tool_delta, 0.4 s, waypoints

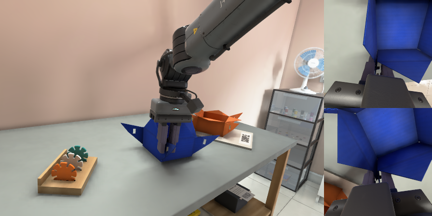R 57 219 673, 0 100 1, -94 0 -33, 19. L 35 217 499, 0 100 0, 94 1 34, 19. Base. Camera 270, 2 23 97, 99 -11 0

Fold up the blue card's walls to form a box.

R502504499499501501499 L503502499500500502499 B500500500
